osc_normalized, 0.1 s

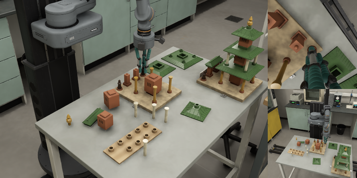R 342 254 52, -1 0 -100, -100 -2 1, 16. Camera 1225 -765 856, -56 60 -57, 73 68 0

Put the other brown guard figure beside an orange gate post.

[0.000, 0.000, 0.000, 0.000, 0.000, 0.000, 0.54]
